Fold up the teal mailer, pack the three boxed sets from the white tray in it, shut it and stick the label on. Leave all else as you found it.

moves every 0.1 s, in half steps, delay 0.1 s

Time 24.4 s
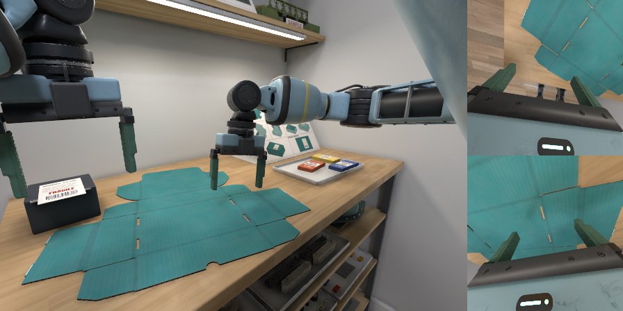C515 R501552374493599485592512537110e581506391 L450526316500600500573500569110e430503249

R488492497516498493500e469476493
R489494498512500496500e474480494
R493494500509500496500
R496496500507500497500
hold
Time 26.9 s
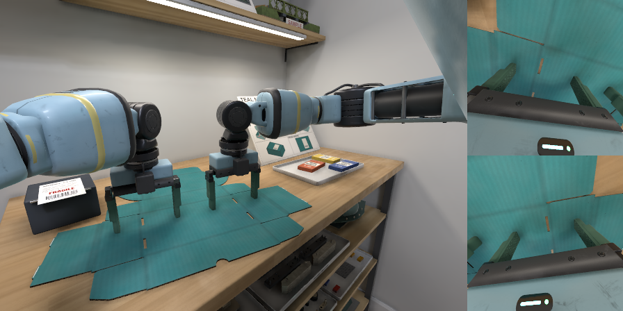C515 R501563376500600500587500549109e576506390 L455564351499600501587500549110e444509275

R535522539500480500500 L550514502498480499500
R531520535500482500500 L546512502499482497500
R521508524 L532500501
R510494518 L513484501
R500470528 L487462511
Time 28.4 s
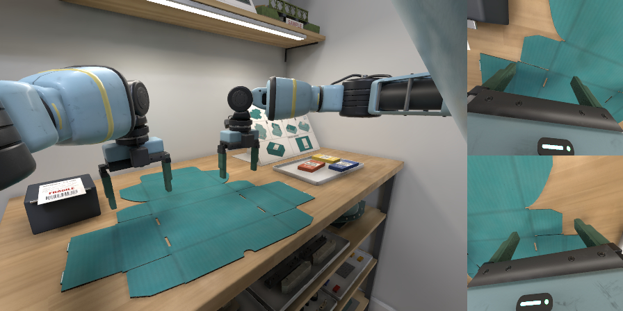C515 R504554405497600497579504562110e581500391 L448554360503600502578497562110e450504282

R498552480500520500500 L463554515500522500500
R499550486500516500500 L472552511500516500500
R500530496 L491532504
R501520498 L500520500
R500514500 L500514500
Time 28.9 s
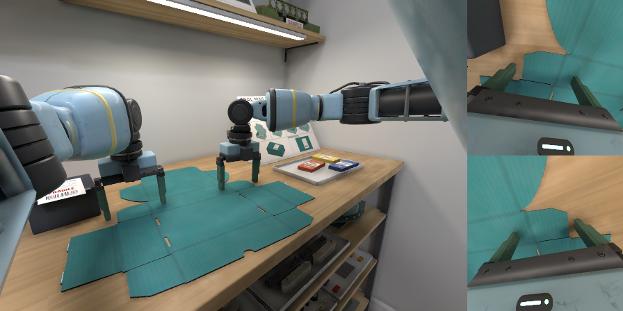C515 R504563402497600498585504553110e581505391 L443564362503600502584496553110e453508285

R500514500
hold
hold
R488508493497500505500 L509504508503500495500
R480500486496500507500 L520500514504500493500
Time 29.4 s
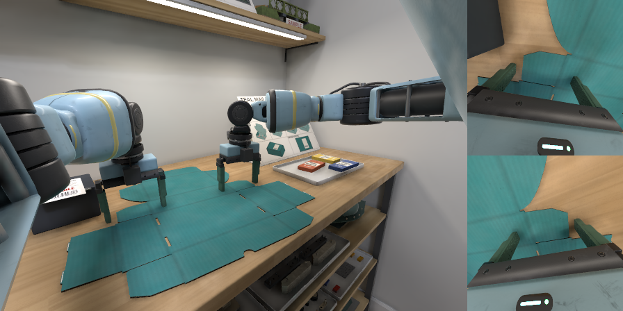C515 R504564402497600499585503553110e580505391 L443565362502600502584497553110e454508285

R477500484 L524500514504502493500
R485498491 L517498510
R490490494 L512490507e501490503
R488478493497498505500 L512480507502500497500e500484504
R486466489 L515466509
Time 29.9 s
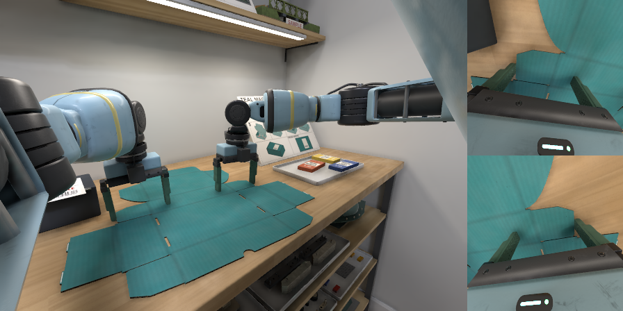C515 R501563401496600498585504553110e579505391 L445564364504600503584495553110e454507286

R482458487 L522460511
R472450481 L531452518
R470456480e477476496 L533458520
R499494497e505492503 L504496500
R534540521 L468538479
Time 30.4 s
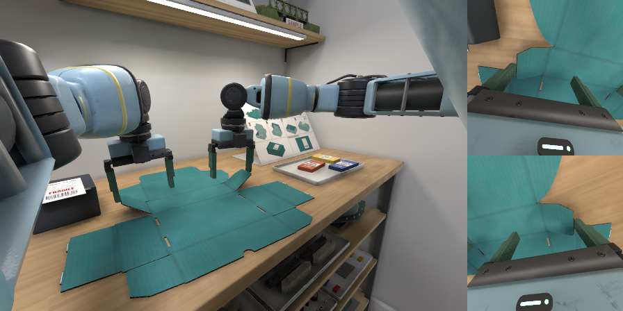C515 R498552398496600497585505553110e576500390 L448552366504600503584495554110e456501288

R537562524 L464562478
R516556512498500503500 L485556491502500497500
R496530495496500507500 L505532503505500491500
R486500489492500514500 L514500508508500486500
R484476488484500523500 L515476509513500478500
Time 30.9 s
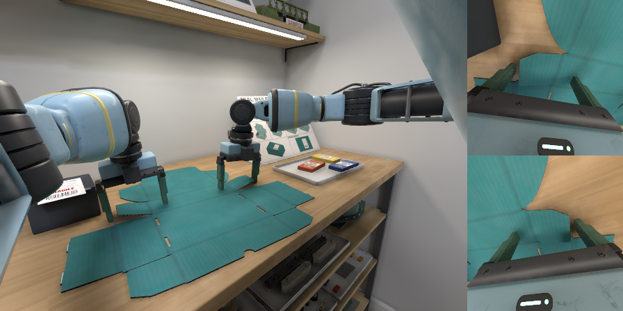C515 R503563402493600496584509553110e582505391 L444564363508600505584491553110e453508284

R488458493481500528500 L509458508517500471500
R493450496479500532500 L506450506521500468500
R492454493479500532500e542502504 L509454505521500468500e476498474
R488460493483500529500e533502503 L510460506517500471500
R483462490486500524478 L515460509514500476478
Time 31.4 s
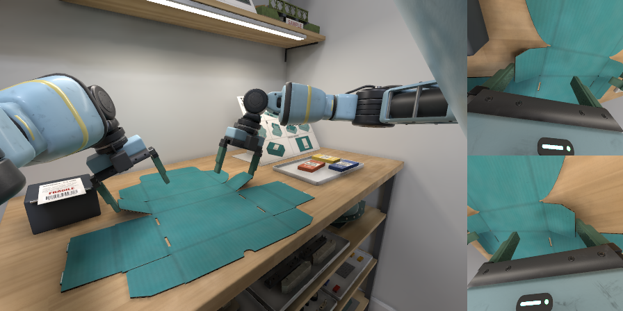C515 R499551399465591478577541548110e593507393 L447553365535591522577459549110e447508278

R477466484490500513500 L524466514508500486500
R468468479497500505460 L533468520503500495465
R456484472 L545484527
R451506469500500500466 L550506533500500500470
R452534471 L547536530
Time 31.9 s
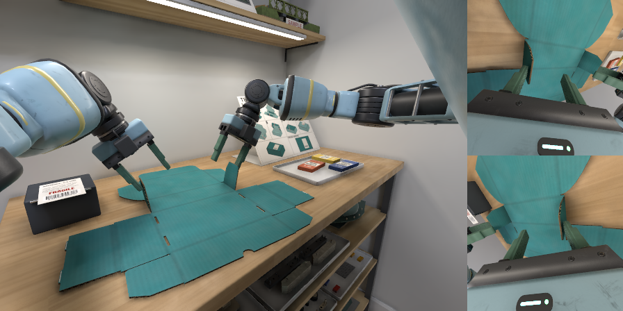C515 R492544395457587474573550546067e590506392 L454545369542587527573450546066e448507280

R462556477500500500477 L537556524500500500478
R480566486e484524492 L520566514
R493560496 L507560504
R500540500 L500540500
R503514499500500500510 L498514496500500500510
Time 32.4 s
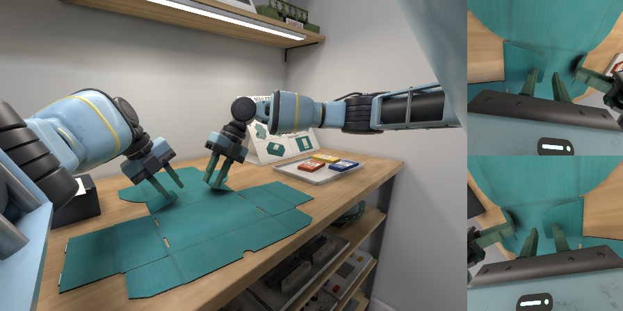C515 R484559390458587473573550546029e583512390 L462560375542587527573450546030e455514285

R509470496502500497500 L499468490498500503500
R521434492505500491515 L501432479495500509519e469466482
R526406483506500490500 L505406468493500512500
R540414473508500486516e515446509 L508414451493500512516
R558442462509500485500e527454509 L511440432492500514500
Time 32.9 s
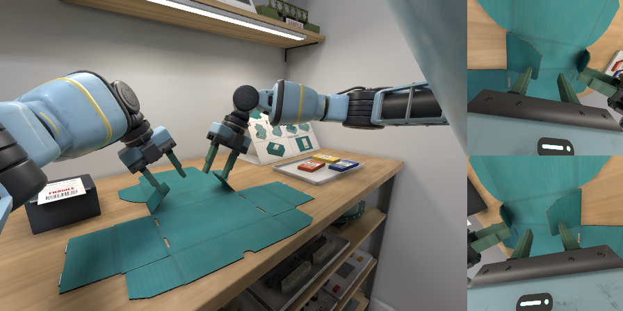C515 R488547388462589476575545548052e584506392 L463548371538589524576455548052e449508281

R575474452510500483518e542468509 L511474411488500516518
R586494446510500483500 L513496401488500516500
R587502445510500483517 L513504396488500516517
R588508443509500482500 L513510396488500516500
R588512443509500482512 L513512396488502516512
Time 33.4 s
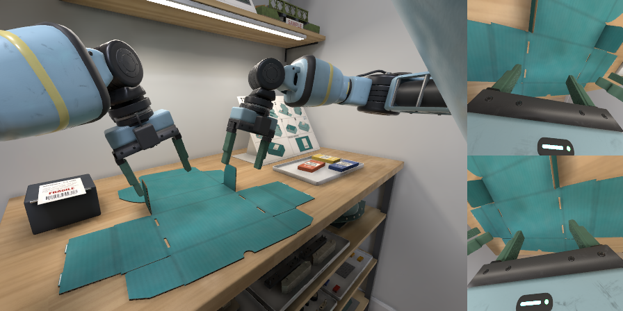C515 R507539375475596485581529551097e596498394 L466540348523596516581472551097e437506266

R586522446510500480500 L514522399485502517500e475498445
R580536448512498479500 L514536406485500517500
R567558454511498481500e505508499 L512558421487500518500
R552570464509500482500 L509572438488500516500
R528546480504500489500 L506548466492500509500
